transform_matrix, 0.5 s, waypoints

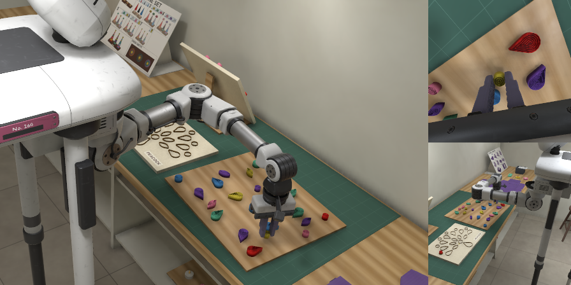R 597 -310 844, 1 0 -100, -91 42 -1, 18. Base. Camera -296 -977 1843, 58 60 -55, 77 -63 11
matrix: -0.420 -0.908 0.008 0.597 -0.908 0.420 -0.003 -0.310 0.000 -0.008 -1.000 0.844; gripper: 0.018
base: 0.000 0.000 0.000

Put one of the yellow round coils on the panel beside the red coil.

matrix: -0.420 -0.908 -0.001 0.616 -0.908 0.420 0.001 -0.216 -0.001 0.001 -1.000 0.871; gripper: 0.015
